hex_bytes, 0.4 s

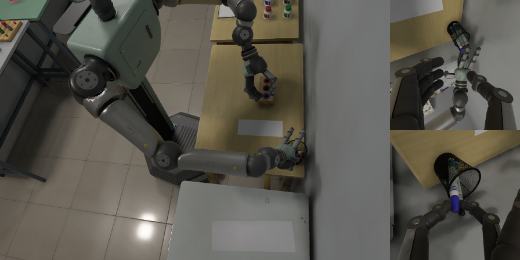R 196 1048 381, 53 80 30, 21 -46 86, 10, tips 0 -15 145, 23 101 131, 0 13 146, -23 101 131. L 97 900 590, 28 69 -67, 85 -50 -16, 40, tips 0 30 145, 23 -28 147, 0 -28 147, -23 -28 147. Base. Camera 1180, -17 88 45, 98 19 0

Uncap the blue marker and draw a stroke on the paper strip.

66C8CD5287EC7E5821FFF8008677D18007958528007887B48007AC8497FB8048058007F8825ADB800800800800800800800800800800800800800800800
